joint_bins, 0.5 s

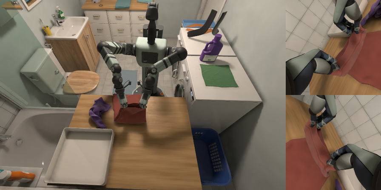R joints 128 28 53 87 40 -11 -50, 609 -125 975, 4 1 -100, 89 44 4, 0, tips 15 35 104, 18 46 106, 4 40 105, -11 39 102. L joints 129 7 56 83 48 -5 -23, 597 3 978, 5 -1 -100, -97 24 -5, 0, tips 14 -35 104, 18 -44 106, 4 -38 104, -11 -39 102. Torso joints 640. Base. Camera 1098 77 1821, -58 -8 -81, -14 99 0

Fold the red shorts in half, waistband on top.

126 127 128 125 127 127 127 1 128 128 128 128 128 128 128 128 128 128 128 128 126 127 127 125 127 127 127 0 128 128 128 128 128 128 128 128 128 128 128 128 128 85 123 128
